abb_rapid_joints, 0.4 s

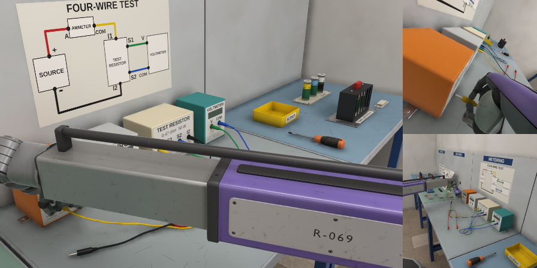R joints 1 90 256 -39 -94 118, 794 -141 52, 21 -11 -97, -44 -90 0, 0, tips 16 37 105, 19 56 103, 7 33 78, -8 30 71, -17 31 63. Torso joints 628. Base. Camera 304 426 532, 26 -88 -40, -96 -28 0
MoveAbsJ [1.1,89.7,256.0,-38.9,-94.4,118.3], vmax, fine, tool0;
g_MoveTo 0.0;
Set_thumb [16.3,36.8,104.9];
Set_index [19.4,56.1,103.3];
Set_middle [6.6,33.3,78.1];
Set_ring [-7.8,29.8,70.7];
Set_little [-17.0,30.5,62.7];
Set_torso [628.2];
Set_base [0.0,0.0,0.0];

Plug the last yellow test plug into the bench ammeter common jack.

MoveAbsJ [1.4,89.6,265.3,-38.9,-94.1,118.0], vmax, fine, tool0;
Set_thumb [18.6,47.7,98.1];
Set_index [21.2,47.1,97.3];
Set_middle [6.6,33.3,78.2];
Set_ring [-8.4,29.5,69.3];
Set_little [-16.5,30.8,63.2];
Set_base [0.1,0.0,0.0];
